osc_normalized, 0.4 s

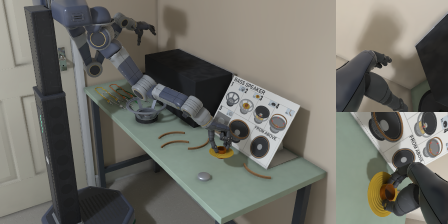R 411 -653 90, 1 -37 -93, 100 3 0, 35, tips 15 22 124, 24 72 125, 6 71 125, -10 42 57, -22 41 52. L 537 237 341, 37 34 -87, -92 -4 -40, 96, tips 15 12 123, 21 -106 124, 4 -106 125, -13 -107 122, -28 -104 102. Base. Camera -491 -1724 930, 46 77 -44, 86 -51 0

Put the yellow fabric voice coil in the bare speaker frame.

[-0.059, 0.511, 0.163, -0.002, 0.003, 0.331, 0.60, 0.001, 0.018, -0.005, 0.003, -0.007, -0.001, 0.000, 0.000, 0.000, -0.003, 0.008, -0.005, -0.003, 0.008, -0.003, -0.001, 0.003, 0.000, 0.000, 0.000, 0.000, -1.00, 0.000, 0.000, 0.000, 0.000, 0.000, 0.000, 0.000, 0.000, 0.000, 0.000, 0.000, 0.000, 0.000, 0.000, 0.000, 0.000, 0.000, 0.000]
